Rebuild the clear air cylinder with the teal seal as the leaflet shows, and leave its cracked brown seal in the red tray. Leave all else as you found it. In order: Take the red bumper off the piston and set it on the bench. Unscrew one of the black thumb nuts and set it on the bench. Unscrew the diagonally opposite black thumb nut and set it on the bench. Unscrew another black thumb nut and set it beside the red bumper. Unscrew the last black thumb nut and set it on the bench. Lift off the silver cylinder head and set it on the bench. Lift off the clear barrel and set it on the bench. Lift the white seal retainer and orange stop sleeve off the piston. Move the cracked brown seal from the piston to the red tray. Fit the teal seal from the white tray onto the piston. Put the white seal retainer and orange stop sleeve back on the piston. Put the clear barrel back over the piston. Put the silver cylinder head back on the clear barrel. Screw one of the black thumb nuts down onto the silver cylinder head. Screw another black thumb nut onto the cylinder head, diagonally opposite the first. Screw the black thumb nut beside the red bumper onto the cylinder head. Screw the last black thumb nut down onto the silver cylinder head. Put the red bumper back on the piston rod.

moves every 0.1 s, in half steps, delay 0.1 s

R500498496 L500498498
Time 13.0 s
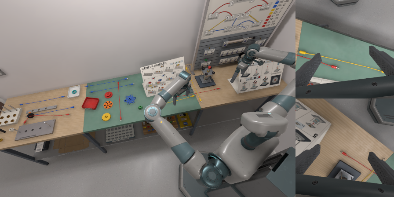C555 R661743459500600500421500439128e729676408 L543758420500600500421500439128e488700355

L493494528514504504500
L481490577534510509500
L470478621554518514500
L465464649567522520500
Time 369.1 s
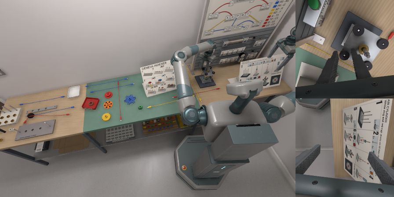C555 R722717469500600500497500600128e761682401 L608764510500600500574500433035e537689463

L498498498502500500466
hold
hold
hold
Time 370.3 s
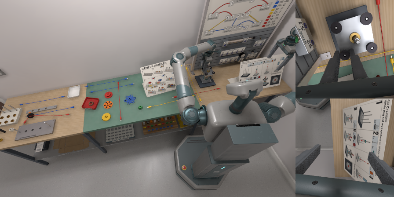C555 R722717469500600500497500600128e761682401 L608765510500600500485500401026e536693464

L498498498500642500500e501518504
L498498498500640500500
L498498498498640500500
L498498498498642500500
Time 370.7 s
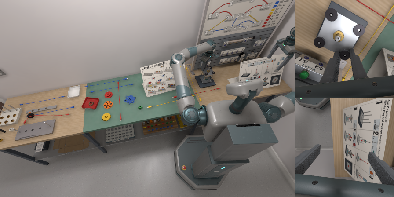C555 R722717469500600500497500600128e761682401 L608765510500600500425500434026e536695465

L498498498500642500500
L498498498500642500500
L498498498500634500500
L498498498500598500500
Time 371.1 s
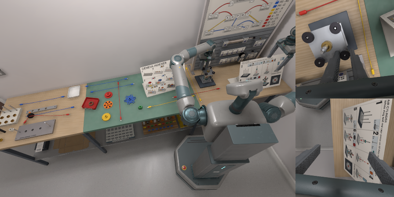C555 R722717469500600500497500600128e761682401 L608765510500600500400500508026e535699466

L500498498500554500510
L500498498500520500508
L498498498500506500500
hold
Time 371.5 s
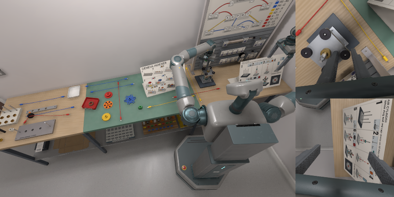C555 R722717469500600500497500600128e761682401 L608765510500600500408500540034e535701466

L496498497500492500500
L496498497500454500500
L498498498500412500500e510488500
L498498498500380500500
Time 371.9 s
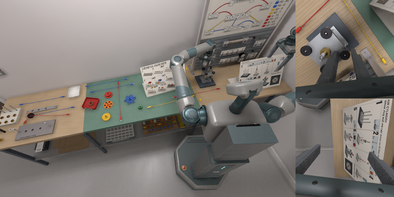C555 R722717469500600500497500600128e761682401 L608765510500600500404500528034e535700466

L498498498500366500500
L498498500500360500500
L498498498500358500500
L498498498500358500500e507480495
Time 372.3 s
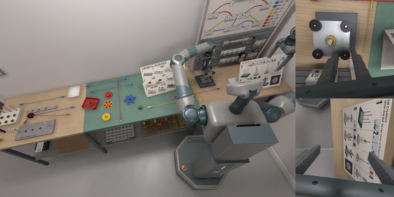C555 R722717469500600500497500600128e761682401 L608765511500600500411500455034e536698465

L498498498502358500500
L498496498502358500500
L498496498500358500500
L498498498500360498500
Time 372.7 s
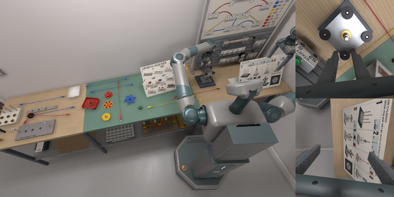C555 R722717469500600500497500600128e761682401 L608765510499600500471500404034e536694465

L498498498500360498500
L496498497502358500500
L498498498500366500500e511476494
L498498498500402500500
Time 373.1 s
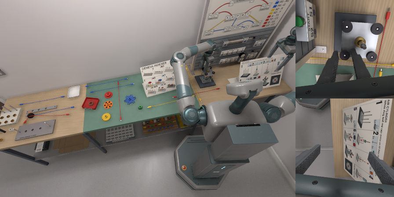C555 R722717469500600500497500600128e761682401 L608765510500600500556500417034e537690464

hold
hold
hold
hold
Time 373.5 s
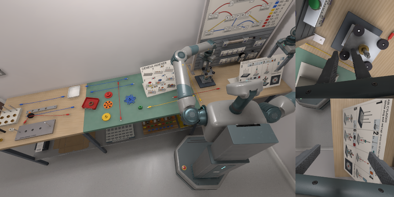C555 R722717469500600500497500600128e761682401 L608765511500600500574500433034e538688463

L496498497500500500466
hold
hold
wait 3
L498498498500544500500
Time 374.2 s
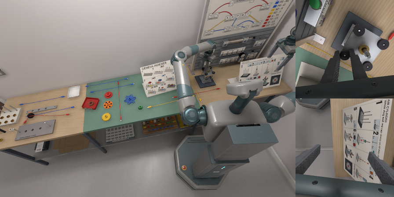C555 R722717469500600500497500600128e761682401 L608765511500600500574500433026e537688463

L498498498500590500500
L498498498500624500500
L498498498500636500500
L498498498500640500500
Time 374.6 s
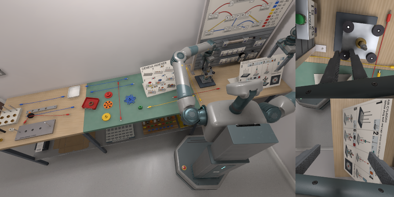C555 R722717469500600500497500600128e761682401 L608765511500600500525500403026e537692464

L498498498500642500500
L498498498500642500500
L498498498500642500500e501520504
L498498498500642500500
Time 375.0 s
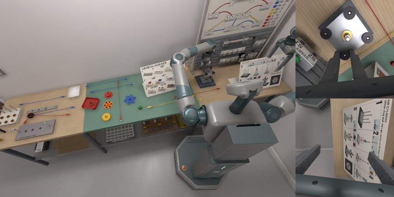C555 R722717469500600500497500600128e761682401 L608765510500600500457500410026e536695465

L498498498500642500500
L498498500500640500500
L498498500500640500500
L498498500500642500500
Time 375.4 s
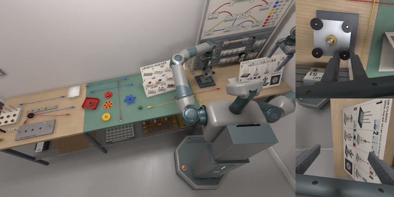C555 R722717469500600500497500600128e761682401 L608765510500600500405500468026e535698465

L498498500500634500500e504512503
L498498500500598500500
L500498500500554500510
L500498500500522500509
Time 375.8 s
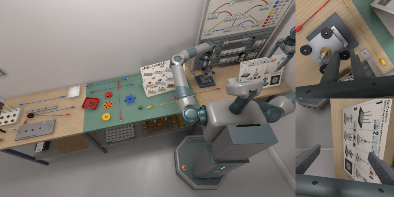C555 R722717469500600500497500600128e761682401 L608765510500600500406500535029e535700466

L498498498500498500500
L499498496500456500500
L497498495500412500500
L498498498500380500500
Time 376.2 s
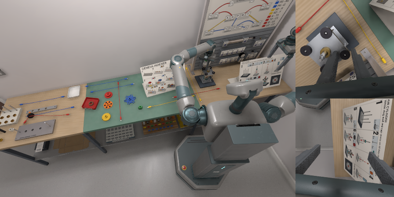C555 R722717469500600500497500600128e761682401 L608765510500600500402500521035e535699466

L498498498500364500500
L498498500500360500500
L498498498500358500500
L498498498500358500500e503482494
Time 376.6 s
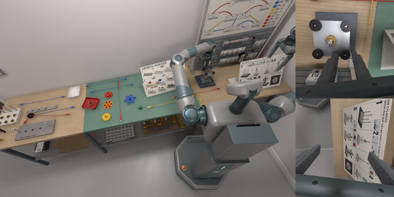C555 R722717469500600500497500600128e761682401 L608765511500600500411500455035e536698465

L498498498502358500500
L498498498502358500500
L498498498500360500500
L498498498500360498500
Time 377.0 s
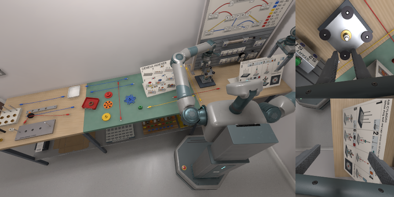C555 R722717469500600500497500600128e761682401 L608765510499600500471500404035e536695465

L498498498500358498500e507478495
L496496497502358500500
L498496498502366500500
L498498498500404500500
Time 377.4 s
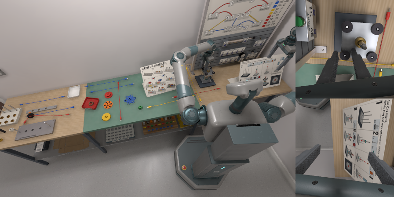C555 R722717469500600500497500600128e761682401 L608765511500600500548500412035e537691464

L498498498500446500500
hold
hold
hold
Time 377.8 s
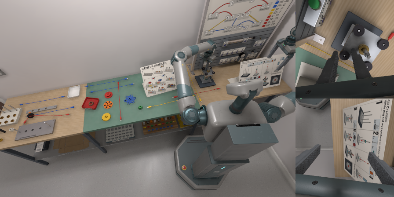C555 R722717469500600500497500600128e761682401 L608765511500600500574500433035e538689463

L498498498500500500466
hold
hold
hold
L498498498500508498500
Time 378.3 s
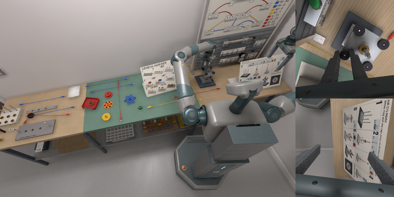C555 R721717469500600500497500600128e761682401 L608765511499600500574500433025e538689463

L498498498500544498500
L498498498500588498500
L498498498500620498500
L498498498500636498500
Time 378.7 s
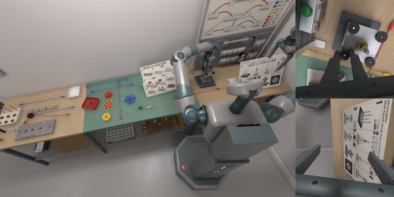C555 R722717469500600500497500600128e761682401 L608765511500600500552500414025e537690464

L498498498500640500500
L498498498500642500500e503524507
L498498498500642500500
L498498498500642500500
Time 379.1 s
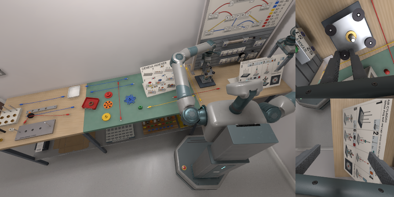C555 R722717469500600500497500600128e761682401 L608765510500600500476500403025e536694465

L498498498500640500500
L498498498498640500500
L498498498498642500500e507518505
L498498498500642500500
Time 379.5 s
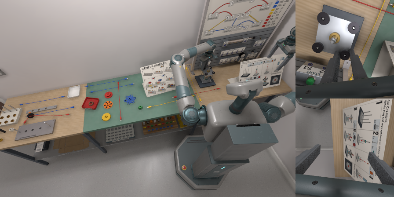C555 R722717469500600500497500600128e761682401 L608765510500600500413500450025e535697465

L498498498500642500500
L498498498500634500500
L498498498500598500500
L500498498500554500510
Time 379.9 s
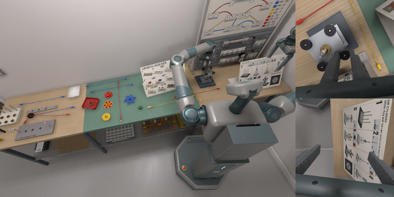C555 R722717469500600500497500600128e761682401 L608765510500600500403500525025e535700466

L500498498500522500509
L498498498500506500500
hold
L496498499500492500500
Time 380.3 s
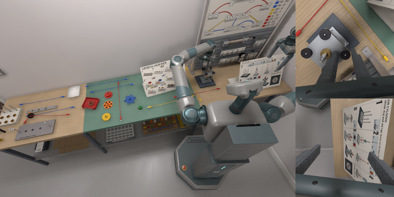C555 R722717469500600500497500600128e761682401 L608765510500600500409500540034e535701466

L498498498500454500500
L498498498500412500500
L498498498500380500500e507484497
L498498498500366500500
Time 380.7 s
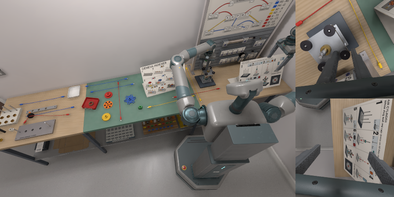C555 R722717469500600500497500600128e761682401 L608765510500600500401500512034e535700466

L498498498500360500500
L498498498500358500500
L496498497500358500500
L498498498502358500500
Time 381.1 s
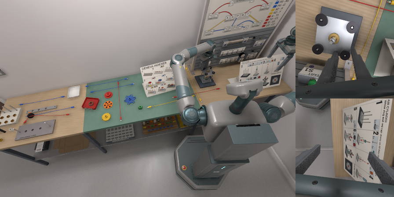C555 R722717469500600500497500600128e761682401 L608765510500600500421500438034e536697465

L498498498502358500500
L498498498500358500500e509480496
L498498498500358498500
L498498498500358500500
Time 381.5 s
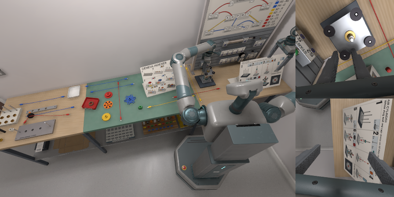C555 R722717469500600500497500600128e761682401 L608765510500600500490500400034e536694465

L498496498502360500500
L498496498500366500500
L496498497500404500500
L496498497500446500500
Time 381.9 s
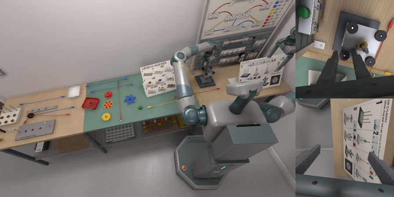C555 R722717469500600500497500600128e761682401 L608765510500600500568500426034e537690463

L498498498
hold
hold
L498498498500500500466
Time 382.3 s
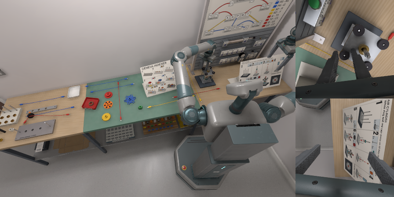C555 R722717469500600500497500600128e761682401 L608765510500600500574500433034e537690463

hold
L498498498
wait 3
L498498498500544498500
L498498498500590498500e499512504
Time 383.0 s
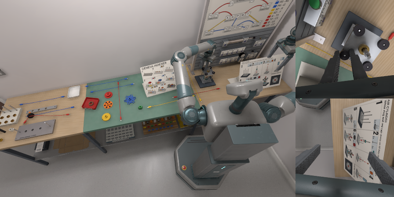C555 R722717469500600500497500600128e761682401 L608765511499600500573500432026e538690463

L498498498500624498500
L498498498500636498500
L498498498500640498500
L498498498500642500500
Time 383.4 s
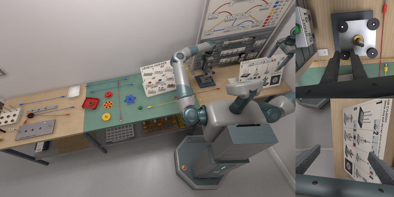C555 R722717469500600500497500600128e761682401 L608765510500600500506500400026e536693464

L498498498500642500500
L498498498500642500500
L498498498500642500500
L498498498500642500500
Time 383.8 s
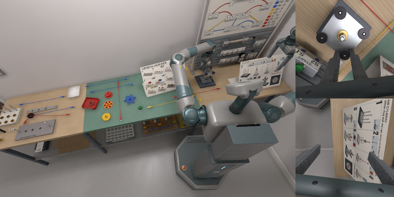C555 R722717469500600500497500600128e761682401 L608765510500600500440500420026e536696465

L498498498500642500500e505516505
L498498498500640500500
L498498500500640500500
L498498500500634500500
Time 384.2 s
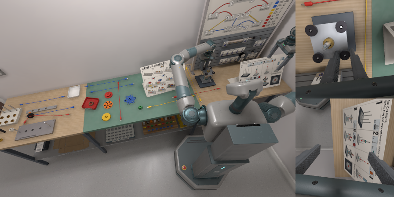C555 R722717469500600500497500600128e761682401 L608765510500600500401500488026e535699465

L498498500500598500500
L498498498500556500500
hold
hold
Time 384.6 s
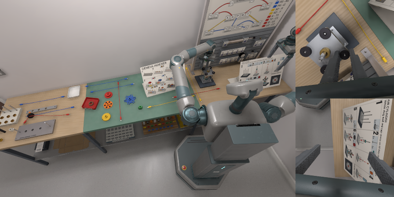C555 R722717469500600500497500600128e761682401 L608765511500600500407500538025e535701466

hold
hold
L499498496500502500513
hold
hold
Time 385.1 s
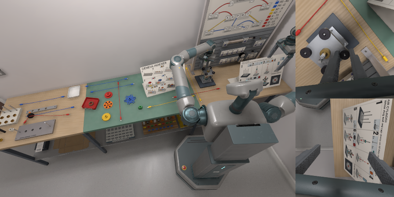C555 R722717469500600500497500600128e761682401 L608765511500600500408500539028e535701466

L498498498
L498486498
L496462497
L475448481500496500500
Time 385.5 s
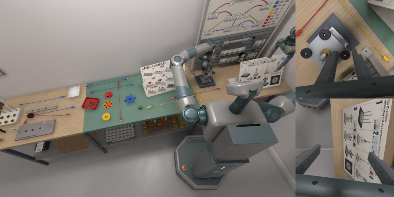C555 R722717469500600500497500600128e761682401 L608765510500600500408500540038e535701466

L440448454500490500500
L404468427500486500503
L379496408500482500500e362490464
L372528402500480500500e356506456
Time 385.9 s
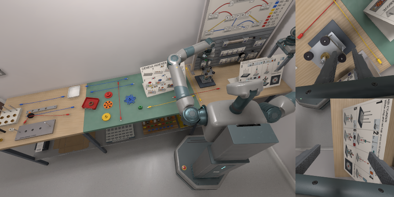C555 R722717469500600500497500600128e761682401 L601757505500600501407500536041e526696463

L372554400498478500500e360524453
L376572403498478500500e365536448
L380582404496478499500
L381584406498480500503
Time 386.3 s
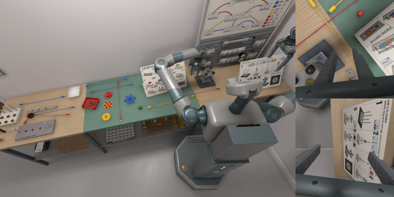C555 R721717469500600500497500600128e761682401 L581764490500600501403500525041e502698456

L387582409498480500500
L404576425498484500500
L435572447498488502500
L463556469
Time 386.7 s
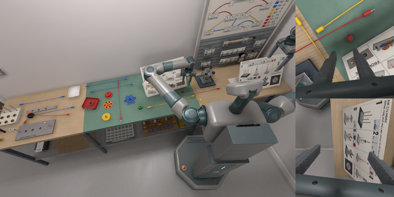C555 R721717469500600500497500600128e761682401 L562777476501600501401500514044e482706445

L485534485
hold
hold
hold
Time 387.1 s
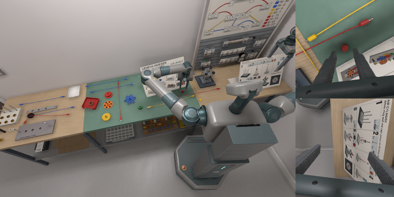C555 R722717469500600500497500600128e761682401 L558785472500600500401500511044e479711443

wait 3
L500500498
hold
hold
L498516500500500498496
L498534500500500498494e502516502
L498554500e503528505
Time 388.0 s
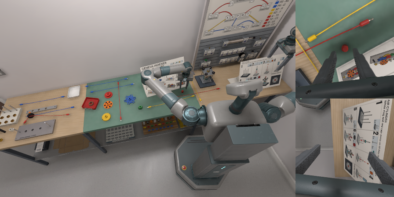C555 R722717469500600500497500600128e761682401 L558785472500600500401500511040e479711443

L498564500e503532505
L498564498
L498556498
L500534498
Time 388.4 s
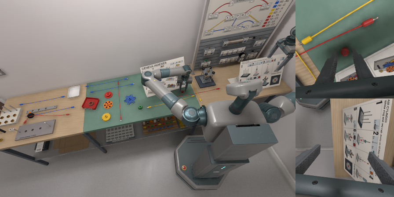C555 R722717469500600500497500600128e761683401 L558795472500600500401500511038e479716443

L500518498
L498506498
hold
hold
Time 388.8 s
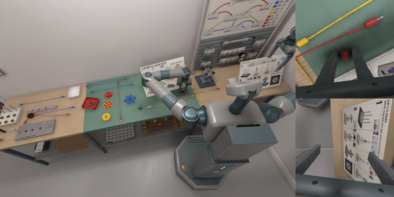C555 R722717469500600500497500600128e760683401 L558800472500600500401500511038e479719443

L498498498500500500462
hold
hold
hold
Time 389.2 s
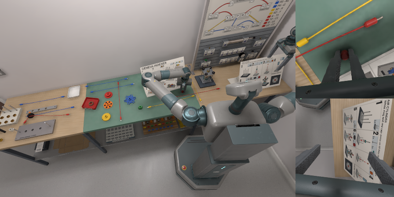C555 R722717469500600500497500600128e760683401 L558800472500600500401500511021e479719443

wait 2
L498476500
L504450501
L526422513500496500500
L556406527500492500500
L587400545500488500500
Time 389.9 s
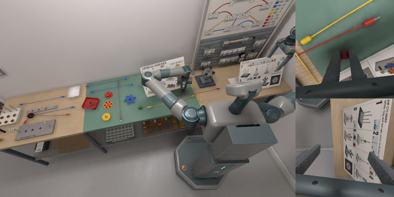C555 R721717469500600500497500600128e760683401 L559794473500600500401500511021e480715444

L608402553500484500500e606440563
L619404559500484500500e620440564
L623404560500482500500e624438556
L623404560500482500500
